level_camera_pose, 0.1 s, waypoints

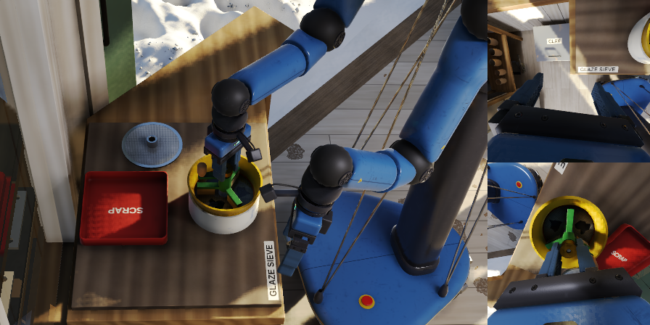R 40 1360 1115, 0 100 0, -67 0 -74, 31. L 163 1294 866, -24 96 -17, 15 21 97, 94. Camera 1507, 4 77 64, 100 -6 0
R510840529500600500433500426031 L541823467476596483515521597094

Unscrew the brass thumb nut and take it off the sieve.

R510840529500600500471500404000 L541823466
